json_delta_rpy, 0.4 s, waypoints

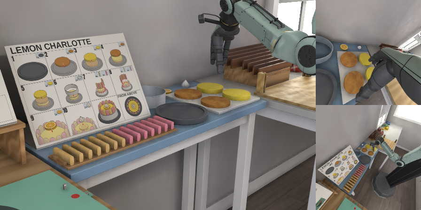R 330 -462 158, 0 0 -100, -1 -100 0, 115, tips 19 -13 148, 27 125 149, 5 126 150, -16 126 145. Base. Camera 547 978 486, -1 -95 -32, -100 0 2

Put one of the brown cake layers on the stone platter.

{"arm": {"position": {"x": 0.8, "y": -0.1, "z": -61.7}, "rotation": {"roll": 0.0, "pitch": 0.2, "yaw": 0.0}, "thumb": {"thumb_x": -0.1, "thumb_y": 0.1, "thumb_z": 0.0}, "index": {"index_x": 0.0, "index_y": -0.1, "index_z": 0.0}, "middle": {"middle_x": -0.1, "middle_y": -0.1, "middle_z": 0.0}, "ring": {"ring_x": 0.0, "ring_y": -0.1, "ring_z": 0.0}}, "base": {"forward": -0.7, "left": 0.0, "turn_left": 0.0}}
